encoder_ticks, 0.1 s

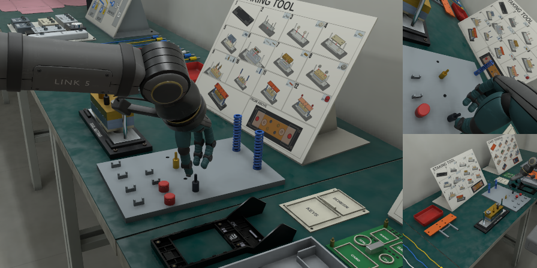R joints 89 89 80 83 -58 54 -53, 478 -258 61, 0 0 -100, 83 56 1, 21, tips 12 22 105, 18 56 105, 3 56 106. Torso joints 580. Base. Camera 176 -869 434, 42 81 -42, 89 -46 1
3063,3057,2954,2993,1388,2660,1446,21,12,22,105,18,56,105,3,56,106,580,0,0,2048

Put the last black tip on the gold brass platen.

3061,3061,2949,2992,1384,2653,1445,21,12,22,105,18,56,105,3,55,106,580,0,0,2048
